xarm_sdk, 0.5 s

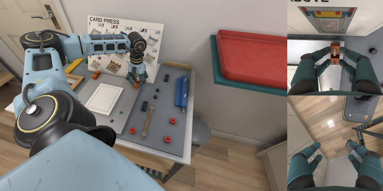R 336 -324 153, 0 0 -100, -13 99 0, 70, tips 19 -43 131, 19 43 131, -19 43 131, -19 -43 131. L 418 443 51, -2 2 -100, 52 -86 -3, 17, tips 19 17 129, 19 -17 130, -19 -17 130, -19 16 130. Base. Head 47 50. Camera 105 56 530, 44 47 -77, 73 -68 0
right.set_servo_cartesian([335.6, -324.1, 152.7, 179.7, -0.2, -172.7])
right.set_gripper_position(534)
right.move_thumb(18.6, -43.0, 131.3)
right.move_index(18.6, 43.3, 131.0)
right.move_middle(-18.6, 43.3, 131.0)
right.move_ring(-18.6, -43.3, 131.0)
left.set_servo_cartesian([418.0, 442.9, 50.6, -178.4, 0.1, 31.0])
left.set_gripper_position(129)
left.move_thumb(18.9, 16.6, 129.3)
left.move_index(18.6, -16.6, 130.4)
left.move_middle(-18.6, -17.0, 130.4)
left.move_ring(-18.6, 16.2, 130.1)
base.move(0.0, 0.0, 0.0)
head.move(46.9, 49.9)

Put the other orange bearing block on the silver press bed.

right.set_servo_cartesian([335.6, -324.0, 152.7, 179.7, -0.2, -172.7])
right.set_gripper_position(532)
right.move_thumb(18.6, -43.2, 131.3)
right.move_index(18.6, 42.9, 130.7)
right.move_middle(-18.6, 42.9, 130.7)
right.move_ring(-18.6, -42.8, 130.7)
left.set_servo_cartesian([426.1, 432.3, 86.7, -178.4, 0.1, 31.0])
left.set_gripper_position(297)
left.move_thumb(18.9, 28.5, 130.6)
left.move_index(18.6, -28.5, 130.9)
left.move_middle(-18.6, -27.8, 130.9)
left.move_ring(-18.6, 28.3, 130.5)
base.move(-0.1, 0.1, 0.0)
